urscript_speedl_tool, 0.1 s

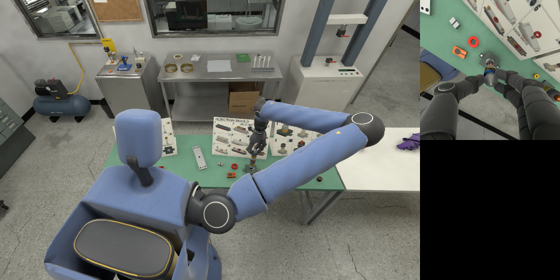R 258 995 794, 1 100 1, 86 -1 50, 18, tips 0 -21 177, 15 19 178, -15 19 178. Base. Camera 2012, -3 74 67, 100 3 0

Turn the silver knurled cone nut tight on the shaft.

speedl(in_tool([0.004, 0.001, 0.002, 0.02, 0.01, 1.70]), a=5)
rq_move(249)
set_thumb([0.000, 0.000, 0.000])
set_index([0.000, 0.000, 0.000])
set_middle([0.000, 0.000, 0.000])
set_base([0.000, 0.000, 0.00])
